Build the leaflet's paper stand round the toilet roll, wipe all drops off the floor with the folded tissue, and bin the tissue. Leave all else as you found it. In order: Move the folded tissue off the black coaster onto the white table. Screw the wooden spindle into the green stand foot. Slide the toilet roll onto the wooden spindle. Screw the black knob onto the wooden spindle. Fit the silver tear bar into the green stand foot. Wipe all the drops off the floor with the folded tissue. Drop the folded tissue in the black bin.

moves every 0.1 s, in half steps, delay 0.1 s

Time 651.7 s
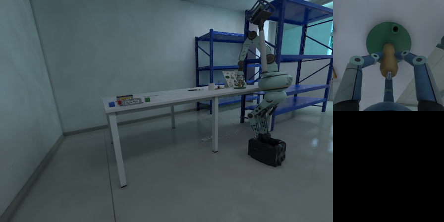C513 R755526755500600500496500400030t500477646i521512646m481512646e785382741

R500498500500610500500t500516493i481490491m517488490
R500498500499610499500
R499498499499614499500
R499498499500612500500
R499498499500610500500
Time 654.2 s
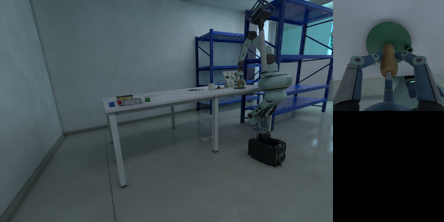C513 R755526755500600500599500484030t500478646i520512646m481512646e784382741

hold
Rt500512495i487491494m514491493
R499498501500496500500t500504498i495497498m505497498
R499498501500494500500t500499500i501501500m499500500
R500498500500492500500t500497500i503501500m497501500
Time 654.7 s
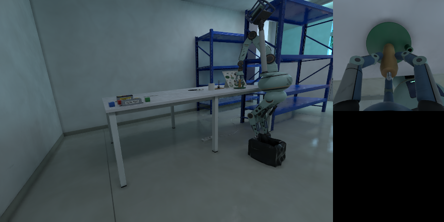C513 R755526755500600500599500485033t500477646i521514646m479513647e784382741

R500500500500488500500t500496500i504501500m497502500
R500500500500480500500
R500500500500470500500t500497500i501500500m498501500
R500500500500450500500
R500500500500428500500
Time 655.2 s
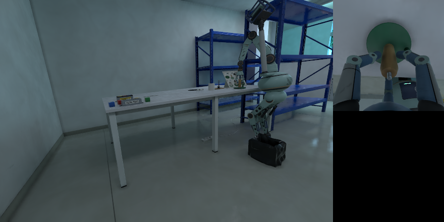C513 R755526755500600500599500511040t500472646i525514646m476514647e784382741

R500500500499410501500t500499500m499500500
R500500500499396501500
R500500500500390500500i501500500
R500500500500390500500
R500500500500390500500
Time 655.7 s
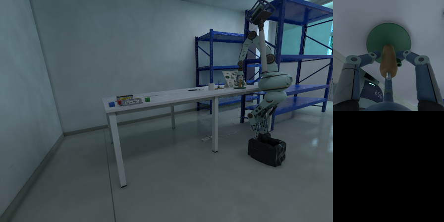C513 R755526755500600500548500588042t500471646i525514646m475514647e784382741

R500500500499390501500
R500500500499388501500
R500500500500388500500
R500500500500390500500
R500500500500390500500
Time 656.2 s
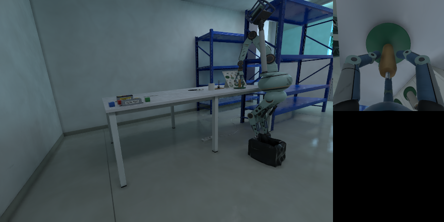C513 R755526755500600500449500586042t500471646i525514646m475514647e784382741

R500500500500390500500
R500500500500388500500
R500500500499388501500
R500500500499390501500
R500500500500390500500
